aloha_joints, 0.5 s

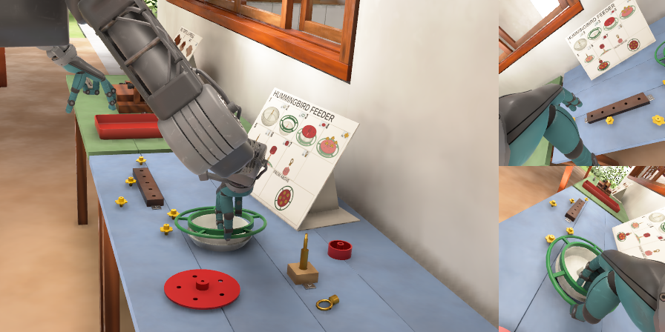R joints 22 46 -63 98 57 -40 -27, 395 -144 62, -2 -7 -100, 39 92 -7, 32, tips 16 23 124, 23 70 125, 6 69 125, -10 43 56. L joints -66 44 28 143 26 -46 29, 278 366 229, 0 0 -100, -100 0 0, 96, tips 15 12 123, 23 -106 124, 6 -106 125, -10 -41 66. Torso joints 551. Base. Camera -281 -1199 640, 54 78 -32, 83 -55 6
[-1.153, 0.765, 0.483, 2.494, 0.451, -0.803, 0.508, 1.00, 0.015, 0.012, 0.123, 0.023, -0.106, 0.124, 0.006, -0.106, 0.125, -0.010, -0.041, 0.066, 0.377, 0.805, -1.094, 1.713, 0.993, -0.695, -0.474, 0.33, 0.016, 0.023, 0.124, 0.023, 0.070, 0.125, 0.006, 0.069, 0.125, -0.010, 0.043, 0.056, 0.551, 0.000, 0.000, 0.000]

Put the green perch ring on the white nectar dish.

[-1.152, 0.766, 0.483, 2.494, 0.451, -0.803, 0.509, 1.00, 0.015, 0.012, 0.123, 0.023, -0.106, 0.124, 0.005, -0.106, 0.125, -0.010, -0.040, 0.066, 0.362, 0.805, -1.098, 1.681, 1.026, -0.640, -0.525, 0.17, 0.017, 0.038, 0.120, 0.023, 0.062, 0.123, 0.006, 0.062, 0.123, -0.010, 0.043, 0.056, 0.551, 0.000, 0.000, 0.000]
